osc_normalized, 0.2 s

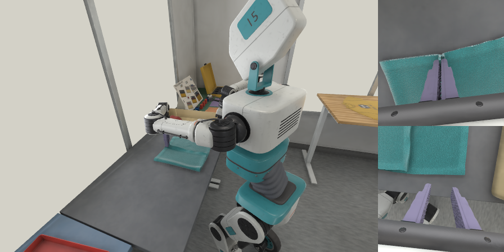R 358 -81 124, 17 14 -98, 45 -89 -5, 41. L 572 166 36, -3 5 -100, 44 -90 -5, 3. Base. Camera -271 631 676, 69 -54 -47, -64 -77 -6

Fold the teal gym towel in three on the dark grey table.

[-0.025, 0.289, -0.100, -0.080, 0.101, -0.013, 0.36, 0.000, 0.000, 0.000, 0.000, 0.000, 0.000, 1.00, 0.000, 0.000, 0.000]
